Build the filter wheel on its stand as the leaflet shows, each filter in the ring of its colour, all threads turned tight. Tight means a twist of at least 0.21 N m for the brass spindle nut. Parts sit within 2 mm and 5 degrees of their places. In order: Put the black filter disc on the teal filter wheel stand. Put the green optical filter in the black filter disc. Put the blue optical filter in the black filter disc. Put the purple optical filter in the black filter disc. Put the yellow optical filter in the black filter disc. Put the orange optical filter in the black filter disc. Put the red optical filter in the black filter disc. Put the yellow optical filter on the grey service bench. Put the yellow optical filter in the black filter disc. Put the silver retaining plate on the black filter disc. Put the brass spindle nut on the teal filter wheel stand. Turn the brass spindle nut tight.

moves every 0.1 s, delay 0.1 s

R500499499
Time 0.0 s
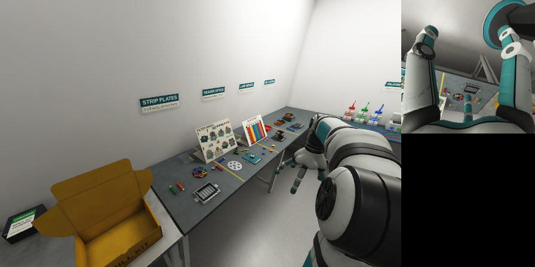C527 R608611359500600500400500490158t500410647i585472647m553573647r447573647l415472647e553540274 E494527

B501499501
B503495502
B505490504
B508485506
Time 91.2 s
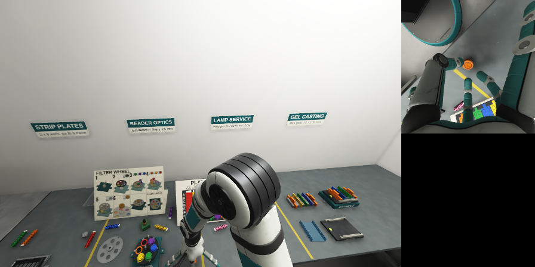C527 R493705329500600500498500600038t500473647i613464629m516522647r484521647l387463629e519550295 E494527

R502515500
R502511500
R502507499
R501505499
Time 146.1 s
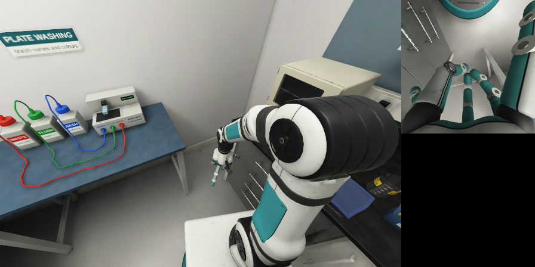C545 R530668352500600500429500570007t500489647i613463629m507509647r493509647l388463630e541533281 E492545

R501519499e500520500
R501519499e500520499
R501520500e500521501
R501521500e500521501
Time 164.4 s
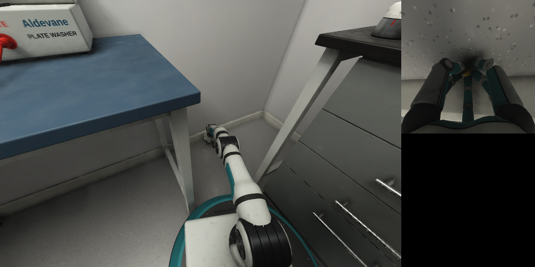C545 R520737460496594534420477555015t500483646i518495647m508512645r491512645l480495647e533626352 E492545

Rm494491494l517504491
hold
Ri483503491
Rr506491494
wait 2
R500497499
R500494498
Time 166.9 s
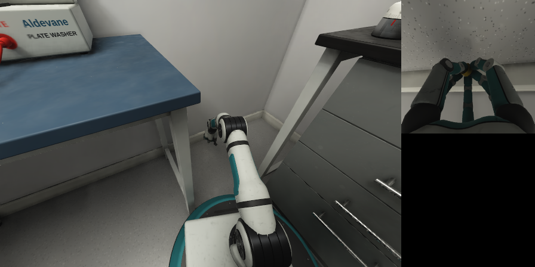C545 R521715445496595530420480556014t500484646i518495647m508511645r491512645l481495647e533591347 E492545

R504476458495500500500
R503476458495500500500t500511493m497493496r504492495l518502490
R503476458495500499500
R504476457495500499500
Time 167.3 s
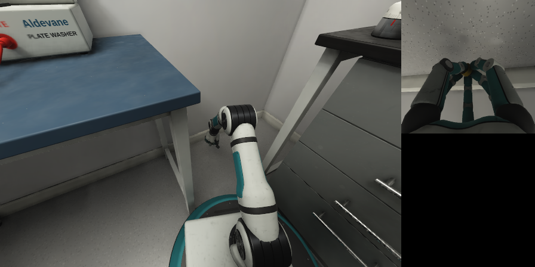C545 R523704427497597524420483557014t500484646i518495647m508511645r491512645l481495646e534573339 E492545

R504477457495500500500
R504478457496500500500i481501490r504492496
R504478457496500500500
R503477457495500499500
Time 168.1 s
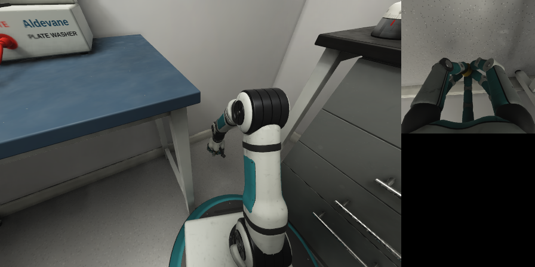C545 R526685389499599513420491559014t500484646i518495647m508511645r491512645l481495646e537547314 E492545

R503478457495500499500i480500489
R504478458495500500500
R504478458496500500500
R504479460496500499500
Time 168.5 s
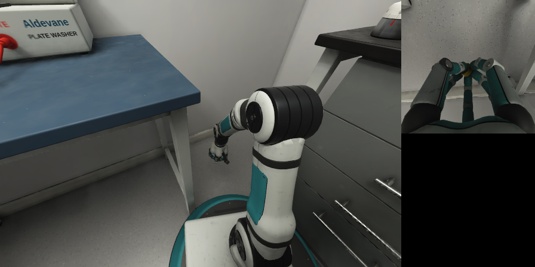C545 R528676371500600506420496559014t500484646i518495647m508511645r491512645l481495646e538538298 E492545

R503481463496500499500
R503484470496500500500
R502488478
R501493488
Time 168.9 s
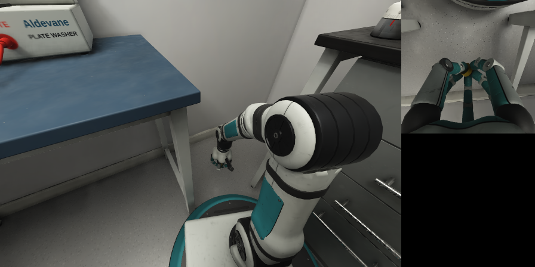C545 R529667354500600501420499560014t500484646i518495647m508511645r491512645l481495646e541533280 E492545

R501497496499500500500
R500499500
hold
hold
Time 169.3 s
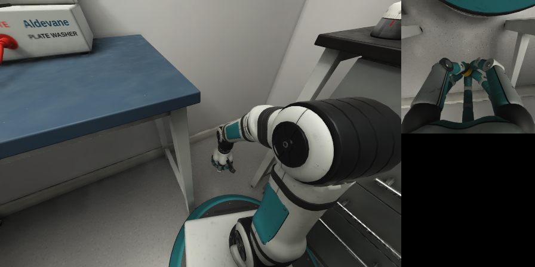C545 R529666352500600500420500560014t500484646i518495647m508511645r491512645l481495646e541533279 E492545

Rt500512493m498494497r503493496
B496500500
B486498500
B471497500
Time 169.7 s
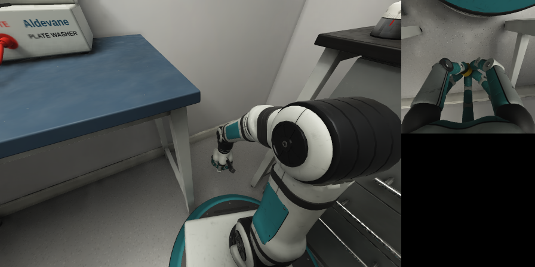C545 R529666351500600500420500560014t500484646i518495647m508511645r491512645l481495646e541533280 E492545

B458495500
B448494500
B443493501
B442494501
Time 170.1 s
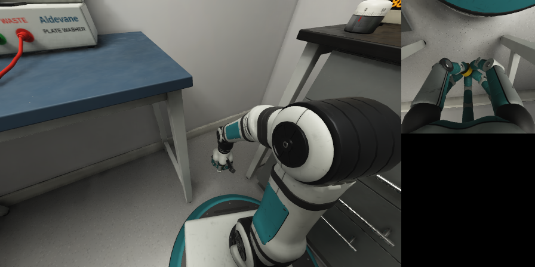C545 R529666351500600500420500560014t500484646i518495647m508511645r491512645l481495646e540533282 E492545

B445494500
B452495500
B463496500
B478498500
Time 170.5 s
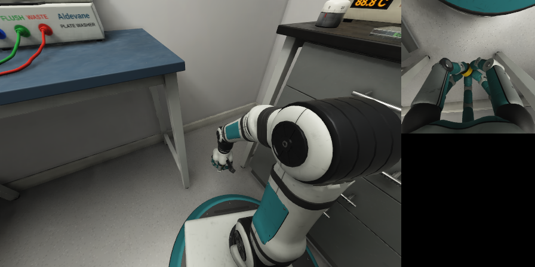C545 R529666352500600501420500559014t500484646i518495647m508511645r491512645l481495646e541533280 E492545

Rl519501490 B492499500
hold
hold
hold
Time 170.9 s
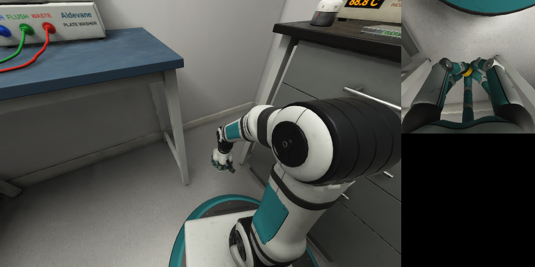C545 R529666352500600500420500560014t500484646i518495647m508511645r491512645l481494646e541533279 E492545

hold
hold
R500497500
R500494500e500495500
R500491500t500512494m499495498r502493497e500491501
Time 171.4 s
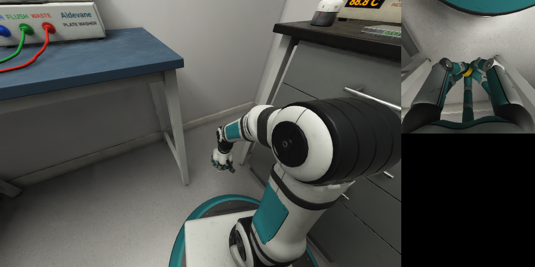C545 R529666352500600500420500560014t500484646i518495647m508511645r491512645l481494646e541533279 E492545

R501488500e500487501
R501485499e500485501
R500482499e500482501
R500479500e500480500
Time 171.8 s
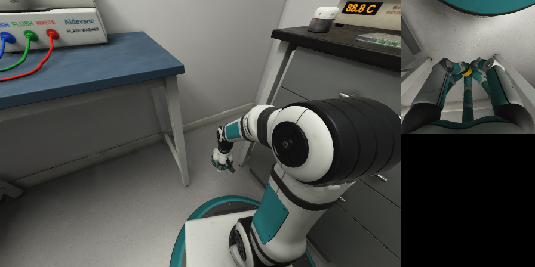C545 R529666352500600500420500560014t500484646i518495647m508512646r491512645l481494646e541533279 E492545

R500476500e500479498
R501474500e501479496
R501476500e500479497
R500479500e500480500
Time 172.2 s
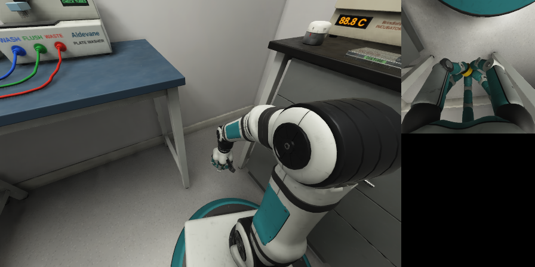C545 R529665352500600500420500559014t500484646i518495647m508512646r491512646l481494646e541533278 E492545

R500480500e500480501
R500479499e500480499
R501480499e500480500
R500480500e500480500
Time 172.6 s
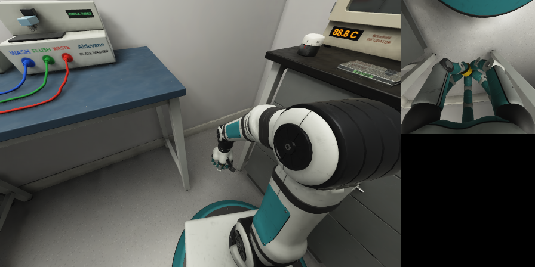C545 R529664352500600500420500560014t500484646i518495647m508512646r491512646l481494646e541533278 E492545

R500480500e500480501
R500479500e500479500
R501479500e500479501
R501478500e500479500
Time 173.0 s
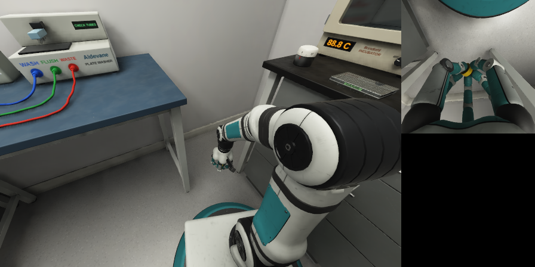C545 R529664352500600500420500560014t500484646i518495647m508512646r491512646l481494646e541533278 E492545

R501479499e500479500
R500478499e500479499
R500479500e500479500
R500479500e500480501
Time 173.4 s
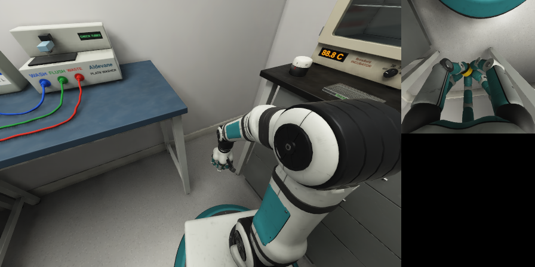C545 R529664352500600500420500560014t500484646i518495647m508512646r491512646l481494646e541533278 E492545

R501480500e500480501
R501480500e500480500
R500480500e500480500
R500479500e500480500
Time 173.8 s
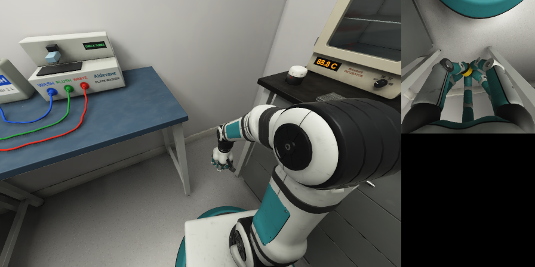C545 R529664352500600500420500560014t500484646i518495647m508512646r491512646l481494646e541533278 E492545

R501480499e500480500
R501478499e500480499
R500478500e500480500
R500480500e500480501
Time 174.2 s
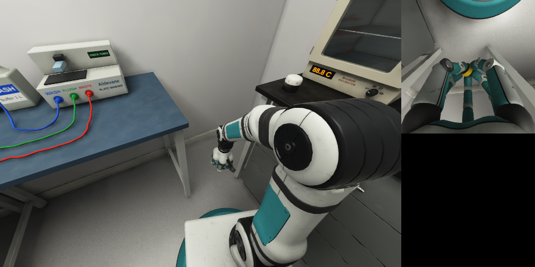C545 R529664352500600500420500560014t500484646i518495647m508512646r491512646l481494646e541533278 E492545

R501480500e500480500
R501479500e500480500
R500479500e500480500
R500480499e500480501
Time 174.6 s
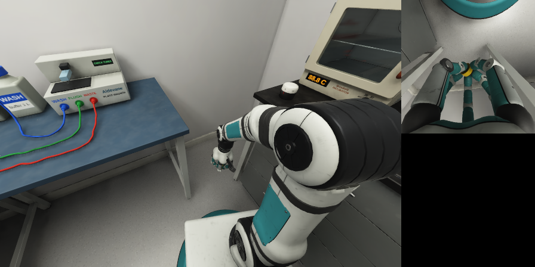C545 R529664352500600500420500560014t500484646i518495647m508512646r491512646l481494646e541533278 E492545

R501480499e500479501
R501478500e500479500
R501479500e500479500
R500479500i480501488r503494497l520501489e500479500
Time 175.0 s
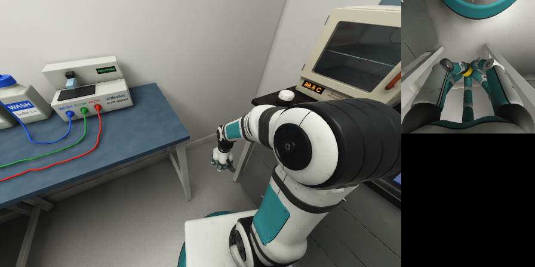C545 R529664352500600500420500560014t500484646i518495647m508512646r491512646l481494646e541533278 E492545

R500479499e500479500
R501478499e500479499
R501479499e500479500
R501479500e500479501
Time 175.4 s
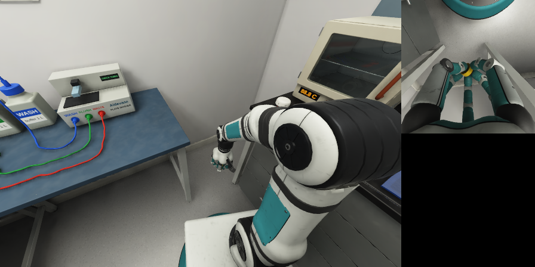C545 R529664352500600500420500560014t500484646i518495647m508512646r491512646l481494646e541533278 E492545

R500479500e500479501
R500481500e500479502
R501484500e499480504
R501487499e500484503
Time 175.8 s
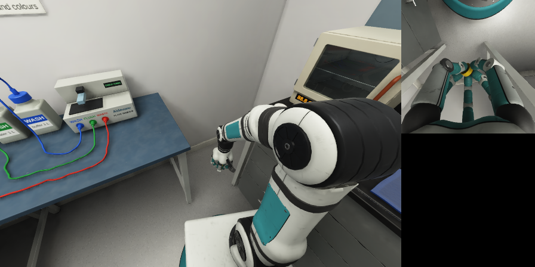C545 R529665352500600500420500560014t500484646i518495647m508512646r491512646l481494646e541533278 E492545

R501490499e500489501
R500493500e500494499
Re500498499
R501498500
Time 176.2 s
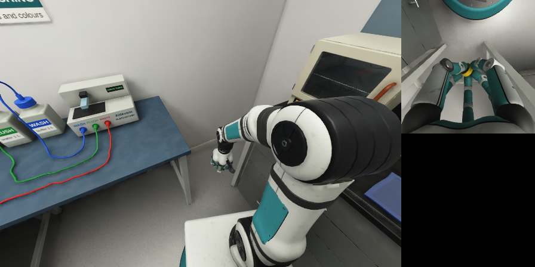C545 R529666352500600500420500560014t500484646i518495647m508512646r491512646l481494646e541533280 E492545

hold
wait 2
R500498500
R500495499e500496500
R501491499e500492500
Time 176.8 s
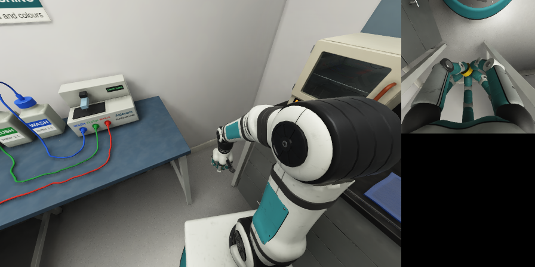C545 R529666352500600500420500560014t500484646i518495647m508512646r491512646l481494646e541533279 E492545

R501488500e500488500
R501485500e500485501
R501481499e500481500
R501477499e500479499
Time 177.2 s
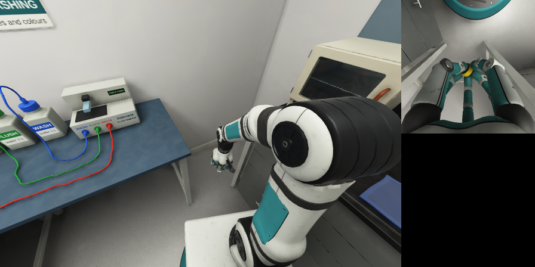C545 R529666352500600500420500560014t500484646i518495647m508512646r491512646l481494646e541534279 E492545

R500474500e500478497
R500473500e501478496
R501476499e500479498
R501479499e500479500
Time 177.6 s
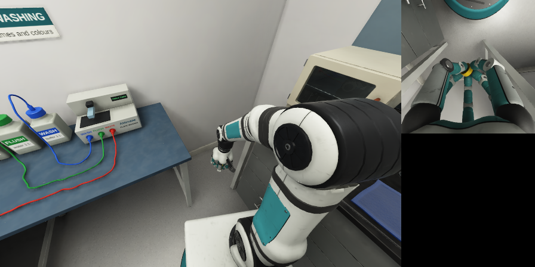C545 R529664352500600500420500560014t500484646i518495647m508512646r491512646l481494646e541534278 E492545

R501478500e500479500
R501479500e500479501
R501479499e500479501
R501479499e500479500
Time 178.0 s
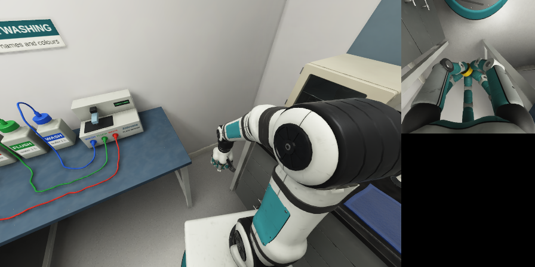C545 R529665352500600500420500560014t500484646i518495647m508512646r491512646l481494646e541534278 E492545

R501479500e500479500
R501478500e500479500
R500477499t500512493i480500489r502494497e500479499
R500478499e500479499
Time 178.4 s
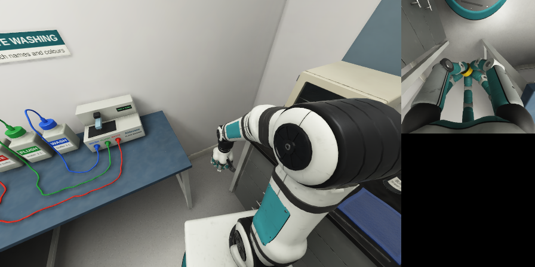C545 R529664352500600500420500560014t500484646i518495647m508512646r491512646l481494646e541534278 E492545

R501480499e500480501
R501480500e500480501
R501479500e500480500
R501479500e500480500
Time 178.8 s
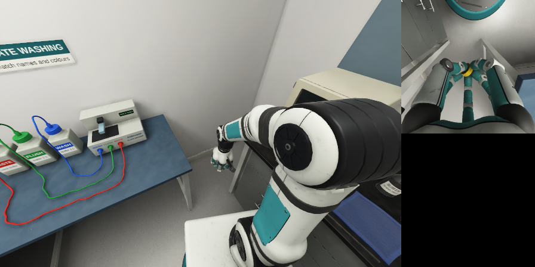C545 R529664352500600500420500560014t500484646i518495647m508512646r491512646l481494646e541534278 E492545

R501480499e500480500
R501479499e500480500
R501479499e500480500
R501479500e500480500
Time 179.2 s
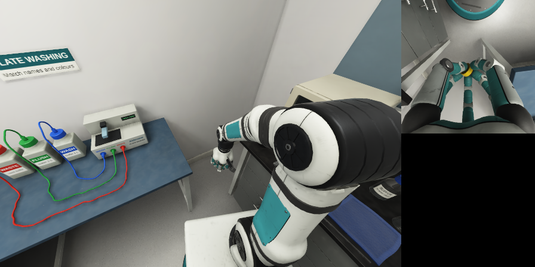C545 R529664352500600500420500560014t500484646i518495647m508512646r491512646l481494646e541534278 E492545

R501479500e500480500
R501479500e500480500
R501480499e500480501
R501480499e500479501
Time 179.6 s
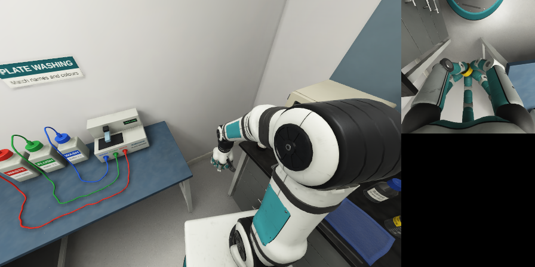C545 R529664352500600500420500560014t500484646i518495647m508512646r491512646l481494646e541534278 E492545

R501479499e500479500
R501478500e500479500
R500478500e500479500
R500479499e500479501
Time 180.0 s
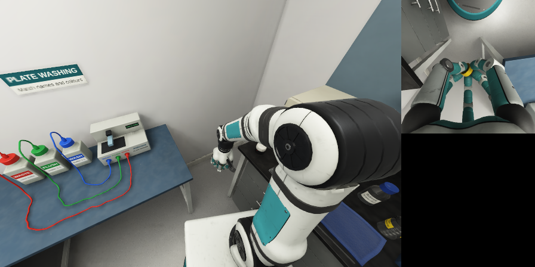C545 R529664352500600500420500560014t500484646i518495647m508512646r491512646l481494646e541534278 E492545

R501482499e500479503
R501486499e499481505
R501489500e500486503
R501493500e500493500
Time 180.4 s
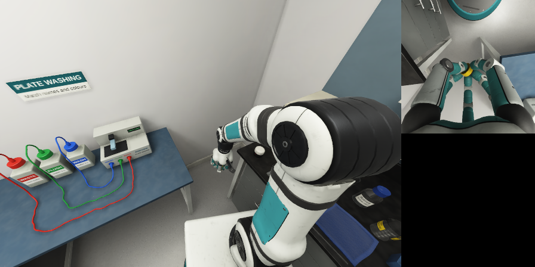C545 R529666352500600500420500560014t500484646i518495647m508512646r491512646l481494646e541534279 E492545

Re500498499
R501498499
hold
hold
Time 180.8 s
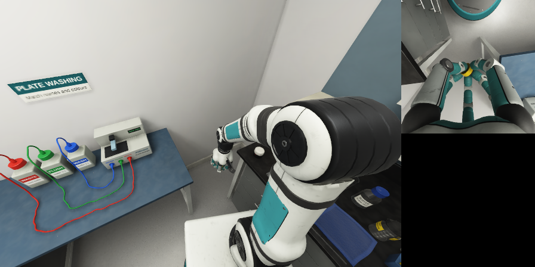C545 R529666352500600500420500560014t500484646i518495647m508512646r491512646l481494646e541533279 E492545

hold
B500501501
B500503503
B500506506
B499510508
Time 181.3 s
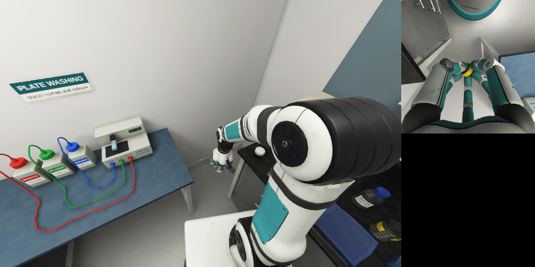C545 R529666352500600500420500559014t500484646i518495647m508512646r491512646l481494646e541533279 E492545

B498513511
B497516515
B497518518
B496521520
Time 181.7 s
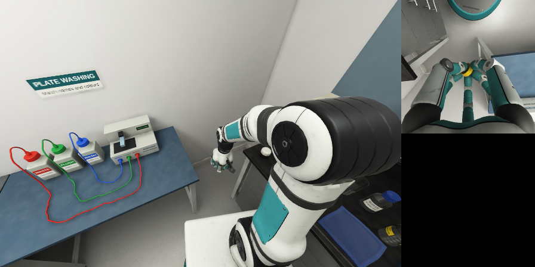C545 R529666352500600500420500560014t500484646i518495647m508512646r491512646l481494646e542533279 E492545

B496524522
B495527525
B494530528
B494533531
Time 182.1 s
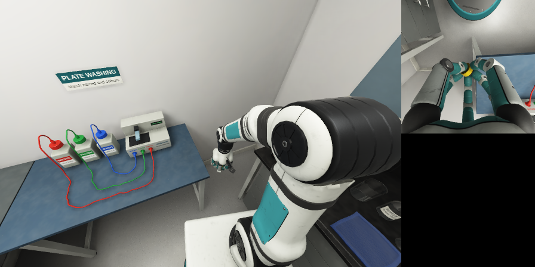C545 R529666352500600500420500560014t500484646i518495647m508512646r491512646l481494646e541533279 E492545

Ri481500490m499494497 B494536533
B493538536
B492540538
B492542540
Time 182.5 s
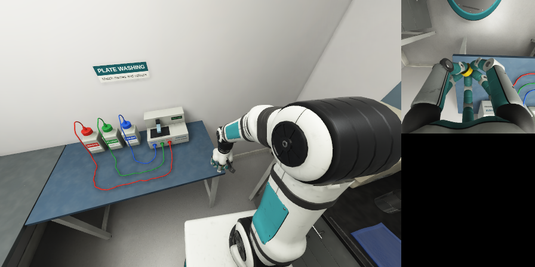C545 R529666352500600500420500560014t500484646i518495647m509512646r491512646l481494646e544533280 E492545

B491545542
B491547544
B490549546
B490551548
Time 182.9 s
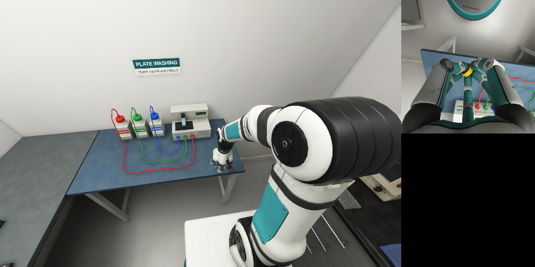C545 R529666352500600500420500560014t500484646i518495647m509512646r491512646l481494646e544533280 E492545

B489553550
B489555552
B488556553
B488558554
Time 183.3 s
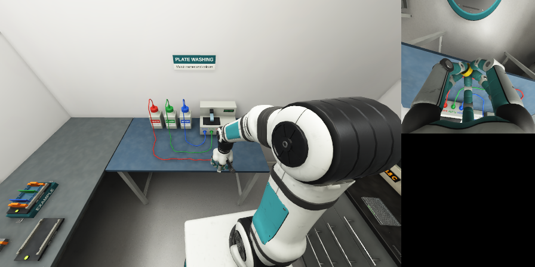C545 R529666352500600500420500560014t500484646i518495647m509512646r491512646l481494646e545533280 E492545

B488559555
B488560557
B487561558
B487562558
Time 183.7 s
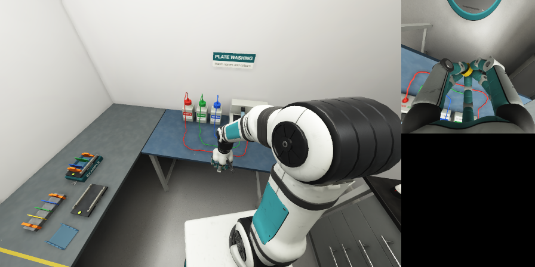C545 R529666351500600500420500560014t500484646i518495647m509512646r491512646l481494646e545533280 E492545

B487562559
B487563560
B486564560
B486564560
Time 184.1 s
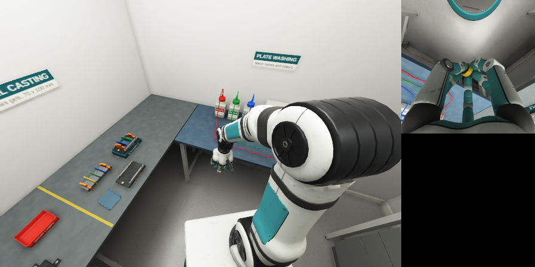C545 R529666351500600500420500560014t500484646i518495647m509512646r491512646l481494646e541533279 E492545

B487564560
B487564561
B486564561
B486564560
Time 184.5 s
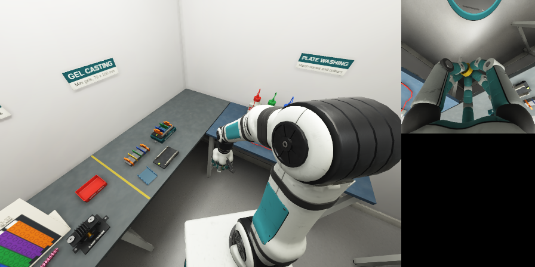C545 R529666351500600500420500560014t500484646i518495647m509512646r491512646l481494646e541533279 E492545

B487563559
B487562559
B487562559
B487561558
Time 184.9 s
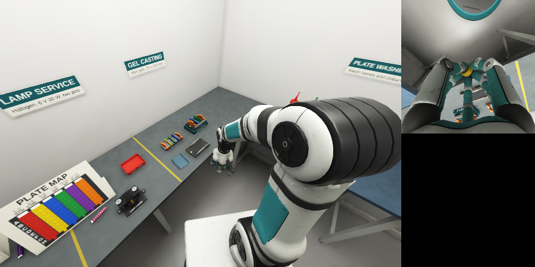C545 R529666351500600500420500560014t500484646i518495647m509512646r491512646l481494646e545533280 E492545

B488560557
B488559555
B488558554
B488556553
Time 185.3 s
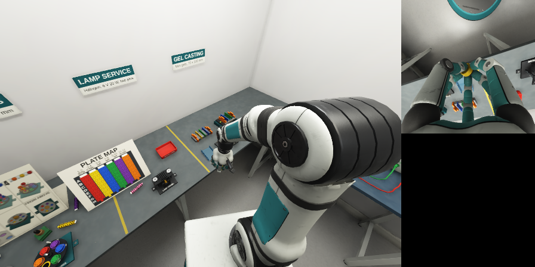C545 R529666351500600500420500560014t500484646i518495647m509512646r491512646l481494646e545533280 E492545

B489555552
B490553550
B490551548
B490549546
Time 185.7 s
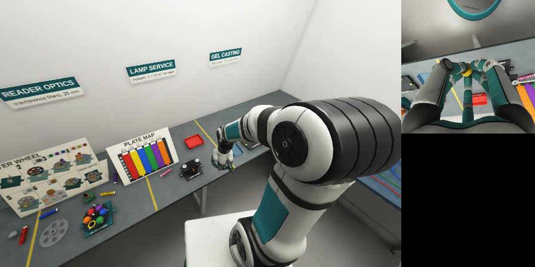C545 R529666352500600500420500560014t500484646i518495647m509512646r491512646l481494646e545533280 E492545

B491547544
B491545543
B492543541
B492541538
